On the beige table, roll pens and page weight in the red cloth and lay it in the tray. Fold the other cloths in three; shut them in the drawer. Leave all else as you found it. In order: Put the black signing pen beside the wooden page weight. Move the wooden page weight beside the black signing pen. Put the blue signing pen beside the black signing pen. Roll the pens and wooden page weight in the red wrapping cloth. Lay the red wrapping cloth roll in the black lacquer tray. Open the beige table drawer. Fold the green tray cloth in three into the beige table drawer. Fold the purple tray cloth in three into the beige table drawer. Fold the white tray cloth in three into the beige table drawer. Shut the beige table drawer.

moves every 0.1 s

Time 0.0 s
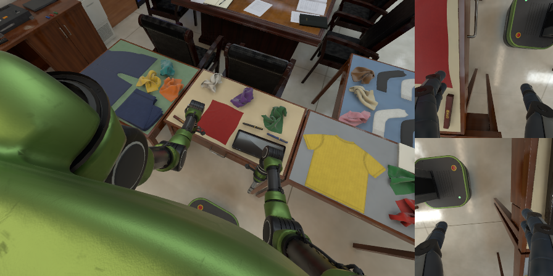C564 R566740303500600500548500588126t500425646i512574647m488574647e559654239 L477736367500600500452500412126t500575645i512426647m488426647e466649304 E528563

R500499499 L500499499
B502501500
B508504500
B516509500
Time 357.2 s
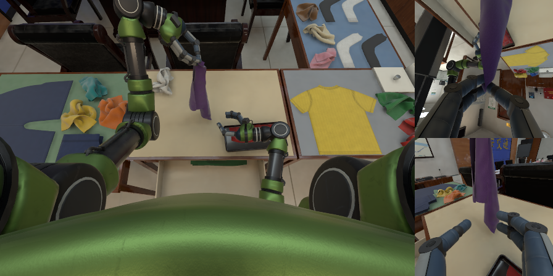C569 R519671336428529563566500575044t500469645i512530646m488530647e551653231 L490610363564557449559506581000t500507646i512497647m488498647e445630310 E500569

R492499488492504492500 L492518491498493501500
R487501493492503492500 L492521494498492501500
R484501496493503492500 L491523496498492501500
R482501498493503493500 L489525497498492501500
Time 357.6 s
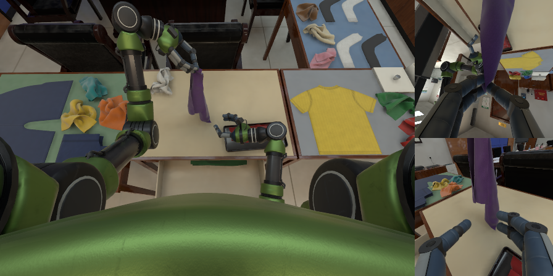C569 R515672334434541563569501572044t500469645i512530646m488530647e552652227 L488618361568557453552508585000t500507646i512497647m488499647e443636304 E500569

R482501499493503493500 L488525497498493502500
R482501499493503493500 L485526497498493502500
R482501499493503493500 L483527498498493503500
R481501499493503493500 L480529499498493503500
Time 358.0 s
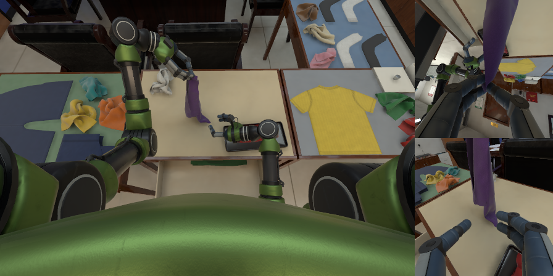C569 R509672334440551561572501570044t500469645i512530646m488530647e555652226 L483626361570558458544512589000t500507646i512497647m488499647e441640298 E500569

R481501499493503493500 L479530500498493504500
R481501499493503493500 L478529500498493504500
R482501499493503493500 L477530500498493504500
R482501499493503493500 L477529499498493503500
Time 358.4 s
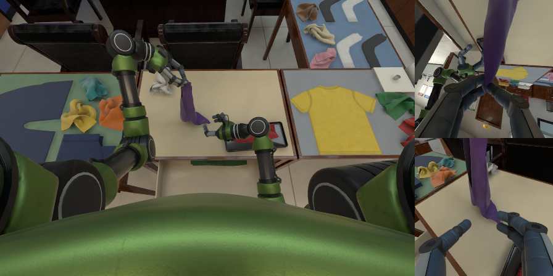C569 R503673334446561559574501567044t500469645i512530646m488530647e557653228 L476636361571559462536516592000t500507646i512497647m488499647e439643293 E500569

R482501499493503493500 L477530499498493503500
R481501499493502493500 L477529499499493504500
R482501499493502494500 L477529500498493504500
R487500499495502496500 L476529500498493504500
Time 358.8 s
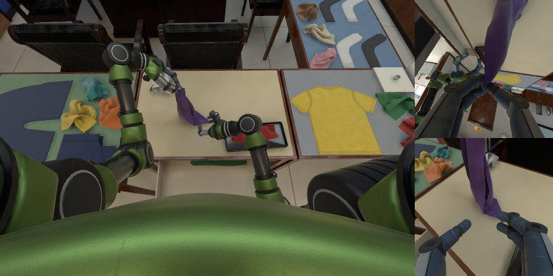C569 R497674334453569555576500565044t500469645i512530646m488530647e559654233 L468646362572561466528519594000t500507646i512497647m488499647e438645288 E500569

L476530500497491504500
L475530500496490504500
L474529500496490504500
L474530500496490504500
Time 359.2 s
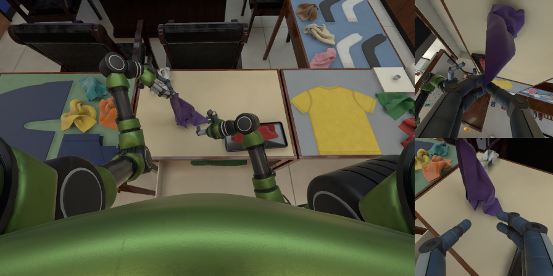C569 R496674334454571554577500564044t500469645i512530646m488530647e559654234 L460656362572563471517524596000t500507646i512497647m488499647e436647283 E500569

L474530500496490504500
L474530500496490504500
L474529500496490504500
L474529500496489504500
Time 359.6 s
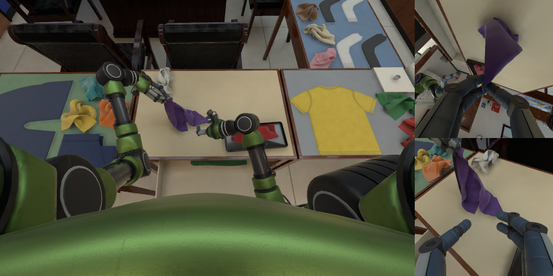C569 R496674334454571554577500564044t500469645i512530646m488530647e559654234 L451666363573564476505529596000t500506646i512497647m488499647e435648280 E500569

L474529500496489504500
L474529500496489504500
L475529500496490504500
L475527500497490504500
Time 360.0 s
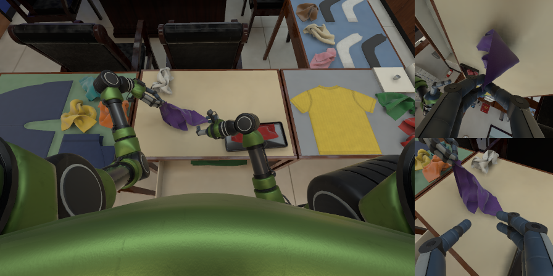C569 R496674334454571554577500564044t500469645i512530646m488530647e559654234 L442676363573566482492534594000t500506646i512497647m488499647e433649278 E500569

L476526500497490504500
L477525500497490505500
L478525500496490505500
L478524500496489504500
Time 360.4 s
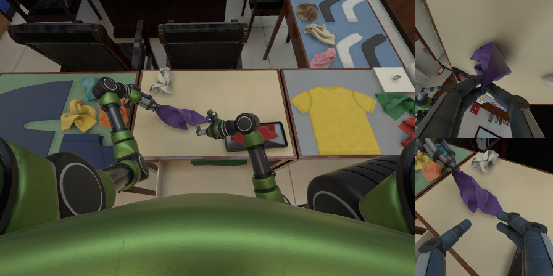C569 R496674334454571554577500564044t500469645i512530646m488530647e559654234 L434685364571569488480537591000t500506646i512497648m488499647e433649276 E500569

L478523500496489504500
L478523500496489504500
L479522500497490504500
L485516500498493503500
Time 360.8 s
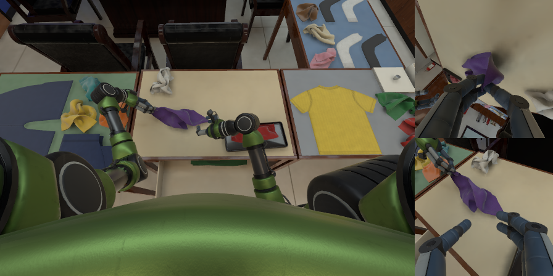C569 R496674334454571554577500564044t500469645i512530646m488530647e559654234 L427693364570571493468540586000t500506646i512497648m488499647e431649275 E500569

hold
hold
hold
L500499499
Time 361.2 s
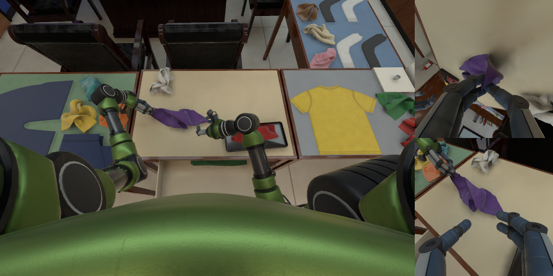C569 R496674334454571554577500564044t500469645i512530646m488530647e559654234 L426694365569572494466540585000t500506646i512497648m488499647e431649275 E500569

hold
hold
hold
hold
R495503501501496495500t500505500i500495500m500495500 L497501499499499501500
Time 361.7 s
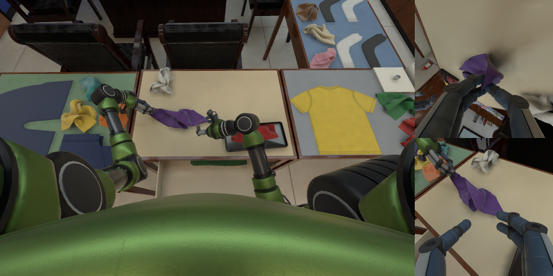C569 R496674334454571554577500564044t500469645i512530646m488530647e559654234 L426694364569572494466540585000t500506646i512497648m488499647e431649275 E500569

R489507503501493490500 L493502499499497501500
R484510505501490486500t500505500i500495500m500495500 L489503499498496501500
R482511506501490484500t500501500i500499500m500499500 L488504499498495501500
R481511506502489484500t500506499i500496499m500495499 L488504498498495501500
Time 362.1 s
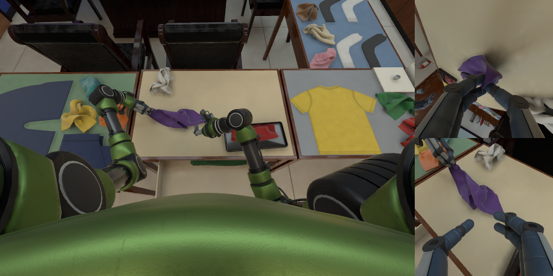C569 R492677335459576551570490571034t500474645i512525646m488525647e558654241 L423695365569572495462541583000t500506646i512497648m488499647e430649275 E500569

R482511505502489484500t500502500i500499500m500498500 L488504498499496501500
R482511505502489484500t500507498i500495499m500494499 L488504498499496501500
R482511505502489484500t500499500i500500501m500501500 L488504498499496502500
R482511505502489484500 L488504498498495502500
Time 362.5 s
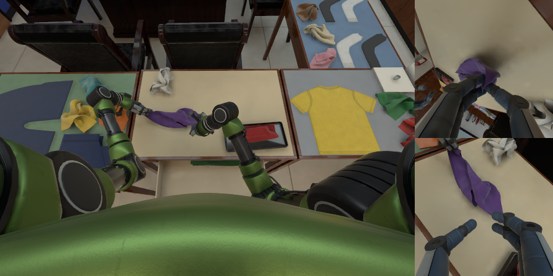C569 R486681337467581548557476578025t500479644i512522646m488521646e554655251 L419697364568573498458542581000t500506646i512497648m488499647e430649275 E500569

R482511505501489484500t500497501 L488504498498495502500
R482511505501489484500m500501500 L488504499498496501500
R481511505501489484500 L489504499499496501500
R481511505502489484500 L492502499499497501500
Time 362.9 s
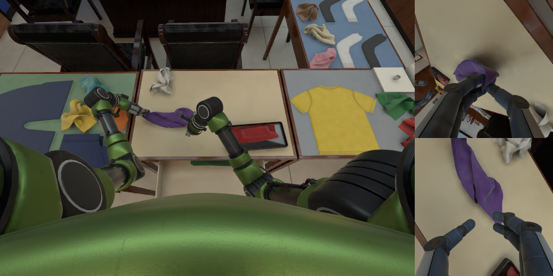C569 R480686339477586546542466584030t500476645i512523647m488523646e547654259 L415699364567574499453543577000t500506646i512496648m488499647e429649276 E500569

R482511505502489485500
R482511505502489485500
R482511505502490485500
R482512505502490484500
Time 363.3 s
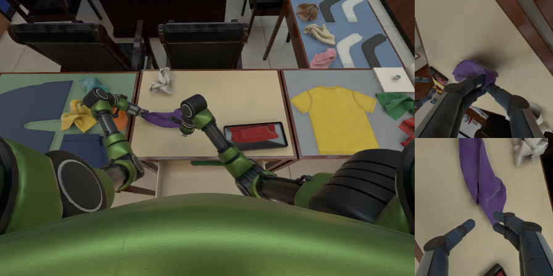C569 R474690341486588546524458587030t500476645i512523647m488523646e540651266 L413699364567574500452543576000t500506646i512496648m488499647e428649276 E500569

R482512504502489484500
R482511505502489484500
R483510504501490485500
R488507503501493489500
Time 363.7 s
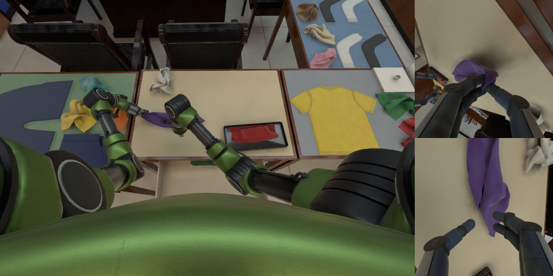C569 R468694343497588547505454588030t500476645i512523647m488523646e531648272 L414699364567574500452543576000t500506646i512496648m488499647e429649276 E500569

hold
hold
R500499499500499500500
hold
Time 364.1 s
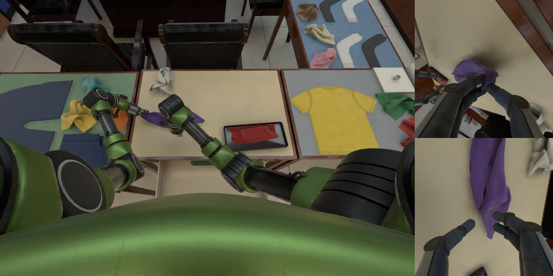C569 R467695344500588547500453588030t500476645i512523647m488523646e529647273 L414699364567574500452543576000t500506646i512496648m488499647e429649275 E500569

hold
R501500499
hold
R502501499 L501499499
hold
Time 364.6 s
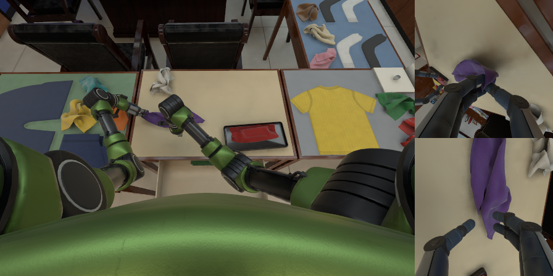C569 R467695344500588547500453588030t500476645i512523647m488523646e529647273 L414699364567574500452543576000t500506646i512496648m488499647e429649275 E500569

hold
hold
R501505502496503501500t500504500i500495499m500497500
R500510505491505502500m500496500
R500513507487507503500t500505500i500495500m500496500
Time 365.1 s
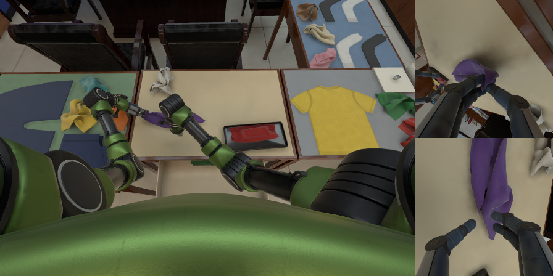C569 R467697344500590544502456590025t500479645i512520646m488521646e528646275 L414699364567574500452543576000t500506646i512496648m488499647e429649276 E500569

R499514508486507503500t500501500i500500501m500499500
R499515508486508503500t500503499i500498500m500498500
R499514507487507503500t500501500i500498500m500498500
R500509505490505502500t500504499i500496499
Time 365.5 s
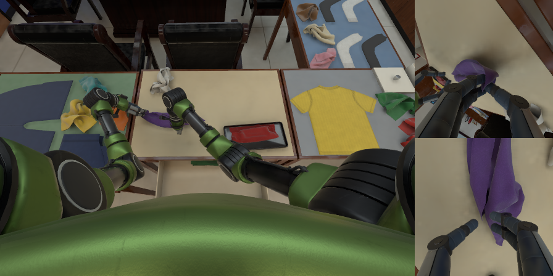C569 R466702347500596529511471595020t500482645i512518647m488518646e525642282 L414699364567574500452543576000t500506646i512496648m488499647e429649275 E500569

Rt500508497i500493497m500494498
Rt500501500i500498500m500499500
Rt500497502i500502501
hold
